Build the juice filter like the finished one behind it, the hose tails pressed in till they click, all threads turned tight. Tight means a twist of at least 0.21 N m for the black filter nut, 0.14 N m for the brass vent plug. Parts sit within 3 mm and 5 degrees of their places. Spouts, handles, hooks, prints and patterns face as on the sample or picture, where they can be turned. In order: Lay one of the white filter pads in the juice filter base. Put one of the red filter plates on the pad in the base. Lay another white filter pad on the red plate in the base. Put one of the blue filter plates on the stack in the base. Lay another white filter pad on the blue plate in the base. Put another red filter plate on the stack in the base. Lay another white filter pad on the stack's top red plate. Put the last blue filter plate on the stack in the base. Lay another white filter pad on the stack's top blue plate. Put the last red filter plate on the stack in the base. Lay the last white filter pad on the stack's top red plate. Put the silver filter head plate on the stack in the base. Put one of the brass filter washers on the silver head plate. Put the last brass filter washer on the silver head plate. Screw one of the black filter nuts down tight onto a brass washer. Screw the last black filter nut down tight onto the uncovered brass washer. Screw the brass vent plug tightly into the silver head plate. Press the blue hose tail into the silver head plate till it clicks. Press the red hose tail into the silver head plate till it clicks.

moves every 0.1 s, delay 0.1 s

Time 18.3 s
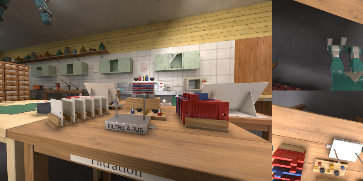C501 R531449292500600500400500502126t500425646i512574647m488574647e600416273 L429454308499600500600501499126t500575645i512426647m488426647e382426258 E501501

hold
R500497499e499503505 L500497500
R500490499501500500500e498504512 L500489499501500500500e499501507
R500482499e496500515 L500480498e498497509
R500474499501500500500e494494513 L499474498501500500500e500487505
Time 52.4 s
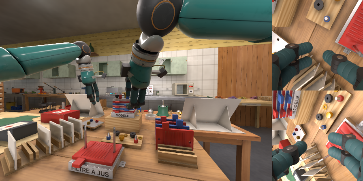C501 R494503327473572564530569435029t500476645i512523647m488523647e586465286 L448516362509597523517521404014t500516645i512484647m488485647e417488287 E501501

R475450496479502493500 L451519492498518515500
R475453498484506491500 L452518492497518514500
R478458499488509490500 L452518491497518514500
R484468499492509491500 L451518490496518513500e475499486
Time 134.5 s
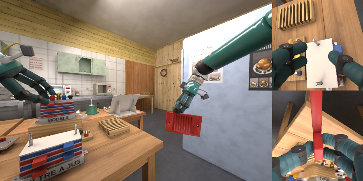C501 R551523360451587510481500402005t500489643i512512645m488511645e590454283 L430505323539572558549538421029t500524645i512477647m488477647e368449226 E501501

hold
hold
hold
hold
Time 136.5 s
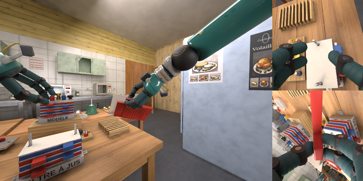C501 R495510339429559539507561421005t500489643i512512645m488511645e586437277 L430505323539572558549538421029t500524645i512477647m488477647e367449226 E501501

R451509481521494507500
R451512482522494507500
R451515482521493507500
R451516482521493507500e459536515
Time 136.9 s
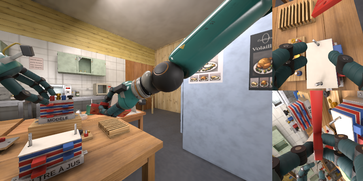C501 R470513330419535548506585448005t500489643i512512645m488511645e571443284 L430505323539572558549538421029t500524645i512477647m488477647e367449226 E501501

R453518483521493507500e458539511
R454520483520493506500e459544507
R454520484519493506500e461546503
R456522484518492503500e462542499
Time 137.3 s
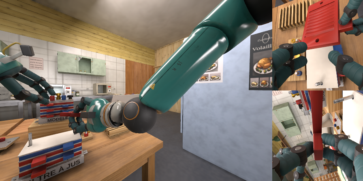C501 R452519323413515546502596472005t500489643i512512645m488511645e554459289 L430504323539572558549538421029t500524645i512477647m488477647e367449226 E501501

R461520486515492500500e465532495
R470513490511493498500e473519494
R481509493507496497500e482510495
R491506497503498498500e491505498
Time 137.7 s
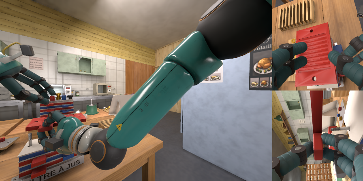C501 R432528316407501536501600498005t500489643i512512645m488511645e539473287 L430504323539572558549538421029t500524645i512477647m488477647e367449226 E501501

Re497501499
R500500501501500500500
hold
hold
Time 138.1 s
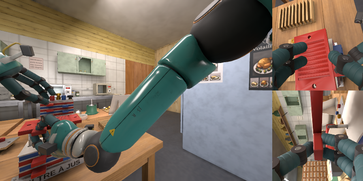C501 R430530315406502535502600500005t500489643i512512645m488511645e537474286 L430505323539572558549538421029t500524645i512477647m488477647e367449226 E501501

hold
R499502500499502499500
R498504500499503499500
R497506500499503499500
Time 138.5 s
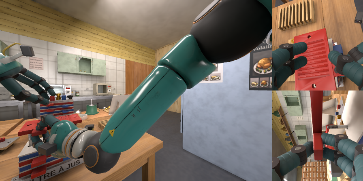C501 R430530315407502536503600501005t500489643i512512645m488511645e537474286 L430505323539572558549538421029t500524645i512477647m488477647e367449226 E501501

R497506501499503499500
R498504501
R500501500500501500500
hold
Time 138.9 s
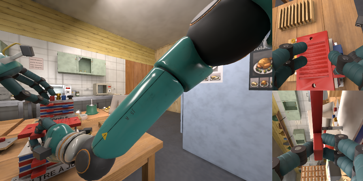C501 R429532315408504539504600499005t500489643i512512645m488511645e535476286 L430505323539572558549538421029t500524645i512477647m488477647e367449226 E501501

R500500500
hold
hold
R500502500500500499500i500472484
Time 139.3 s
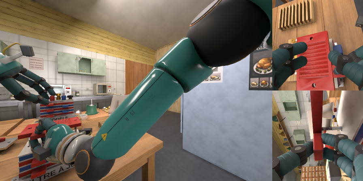C501 R429532315408504540504600499005t500489643i512512645m488511645e535476286 L430505323539572558549538421029t500524645i512477647m488477647e367449226 E501501

R500505500499500498500
R499506500
R500506500499500499500
R500504500499500499500
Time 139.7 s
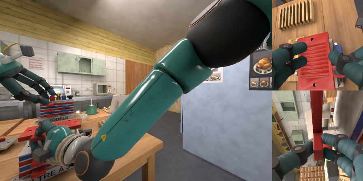C501 R429535315408507539506600497005t500489643i512512645m488511645e535476286 L430505323539572558549538421029t500524645i512477647m488477647e367449226 E501501

hold
hold
R500503500499500499500 L493503500498500502500t500497500i500503500m500503500
R500507500497501498500 L485507501496499506500t500494499i500505499m500506499
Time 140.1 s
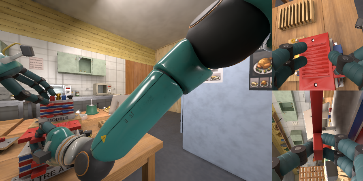C501 R429535315408508539507600496005t500489643i512512645m488511645e535477286 L430505323539572558549538421029t500524645i512477647m488477647e367449226 E501501

R500510500497501497500 L474513503492498510500t500498500i500502500m500502500
R500509499497500497500t500522489i500478489m500481492 L464517503489498513500t500493498i500506498m500506498
R500505500t500508497i500492497m500493498 L456520503487499515500t500501501i500499500m500499500
R500500500t500499500i500501500m500501500 L454521502485499517500i500499501
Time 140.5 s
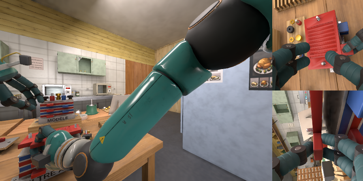C501 R429539315409513539511599491006t500489643i512512645m488511645e534477285 L417511323525584548545534417018t500518644i512482646m488483646e368449228 E501501

R500497500t500499499i500502500m500502500 L452521501484499517500
Rt500498499i500502500m500503500 L452520501484500516500
R503501499 L452520501483501516500e510499525
R506505497 L451521501483501515500e510499528
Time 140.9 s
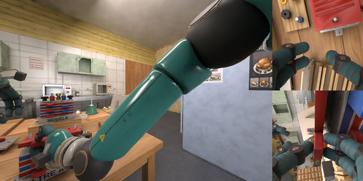C501 R429539315409513540511599491011t500486643i512515646m488514645e534477286 L395521323503596527538524410023t500521646i512480647m488481646e370449236 E501501

R509507496t500501500i500499499e503501502 L451520501483500514500e512502528
R510508495t500501500e503502502 L452521501484500513500e512506529
R511503495e506499502 L454517502486500511500
R513503493e508498502 L458517502488500510500
